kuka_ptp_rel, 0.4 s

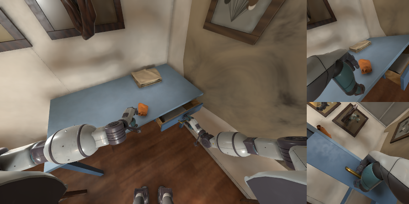R joints 46 52 -104 76 -100 -59 168, 587 -295 708, 72 37 -59, 52 28 81, 13, tips 21 40 153, 30 75 154, 6 72 153. L joints 34 56 -68 137 -7 -74 91, 466 121 926, 27 -18 -95, -96 -11 -25, 62, tips 21 -17 153, 30 -99 154, 6 -99 154. Torso joints 569. Base. Head 0 50. Camera 102 -1 1545, 64 0 -77, 0 -100 0

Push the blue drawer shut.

R: PTP_REL {A1 0.63, A2 -1.61, A3 0.56, A4 -1.51, A5 0.32, A6 1.19, A7 0.30}
R: GRIP(17.6)
R: SET_index({index_x 0.2, index_y 1.5, index_z 0.6})
R: SET_middle({middle_x -0.6, middle_y 3.4, middle_z 1.6})
L: PTP_REL {A1 -0.03, A2 -0.02, A3 -0.02, A4 0.04, A5 -0.05, A6 -0.05, A7 0.00}
L: GRIP(62.8)
